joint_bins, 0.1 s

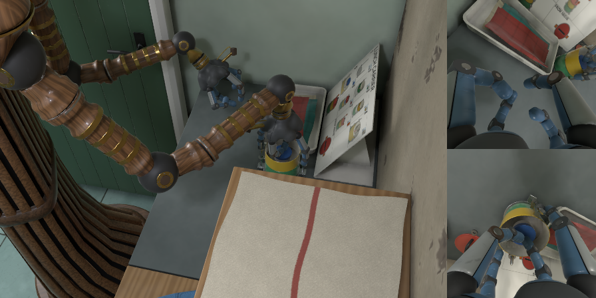R joints 26 29 -46 84 22 -100 -19, 717 -172 921, 6 5 -100, 76 65 7, 0, tips 0 -6 169, 78 0 190, 0 13 177, -81 0 185. L joints -30 -5 27 106 27 -67 138, 651 115 906, 52 -42 -74, 53 -52 67, 27, tips 0 20 171, 34 0 132, 0 -27 179, -34 0 132. Torso joints 542. Base. Camera 323 -1169 2155, 13 65 -75, 96 -27 -6

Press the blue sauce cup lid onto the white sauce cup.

128 128 128 128 128 128 128 10 128 128 128 129 128 127 128 128 128 125 128 128 128 128 128 128 128 128 128 35 128 128 129 128 128 128 128 128 128 128 128 128 128 128 128 128
